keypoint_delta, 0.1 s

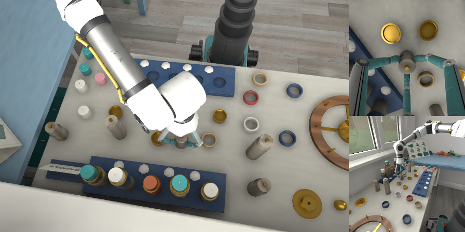R 3 734 230, -1 100 0, 92 1 39, 35, tips 0 -23 200, 21 12 200, -20 12 200. Base. Camera 779, -2 92 38, 100 3 0

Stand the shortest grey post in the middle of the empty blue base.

R500500500515500506485500493t500509497i489493496m514492496 B500500500
